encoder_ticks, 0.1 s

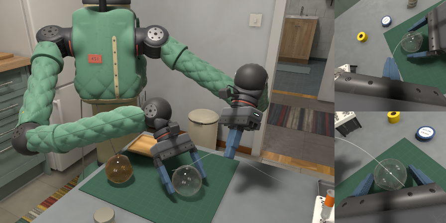R joints 61 2 -62 89 -152 77 40, 851 292 836, 62 35 -71, 50 -87 0, 98. L joints 46 51 -25 102 -110 82 -44, 854 398 920, 52 -36 -78, -85 -36 -39, 0. Torso joints 512. Camera 1410 184 1303, -90 9 -42, 9 100 0
2740,2071,1340,3056,317,2929,2507,98,2574,2624,1764,3211,796,2981,1551,0,512

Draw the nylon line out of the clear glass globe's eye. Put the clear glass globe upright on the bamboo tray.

2740,2071,1340,3056,317,2930,2507,92,2574,2624,1764,3211,796,2981,1551,0,512
